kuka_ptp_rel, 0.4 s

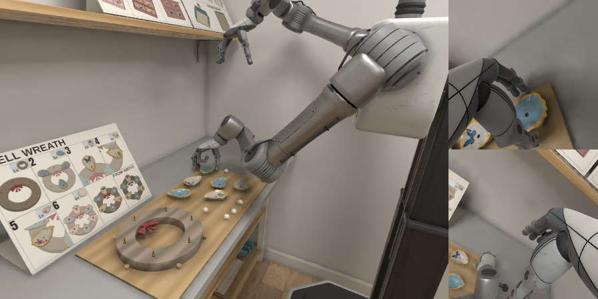R joints 103 42 -64 101 -106 95 -101, 563 14 1311, 0 0 -100, 100 0 0, 104, tips 9 -10 133, 25 112 135, 7 113 135, -11 113 131. L joints 38 7 -53 75 -1 -80 74, 681 6 852, 0 1 -100, -97 -24 0, 73, tips 11 -6 134, 26 -95 136, 7 -96 135, -11 -43 72. Torso joints 844. Base. Camera 101 905 1336, 45 -82 -35, -87 -49 3

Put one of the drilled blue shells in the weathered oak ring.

L: PTP_REL {A1 -0.05, A2 -0.14, A3 -0.09, A4 -0.58, A5 -0.12, A6 0.50, A7 0.12}
L: GRIP(69.6)
L: SET_thumb({thumb_x 0.1, thumb_y -3.3, thumb_z 0.0})
L: SET_index({index_x 0.0, index_y 2.3, index_z 0.1})
L: SET_middle({middle_x 0.2, middle_y 3.0, middle_z 0.0})
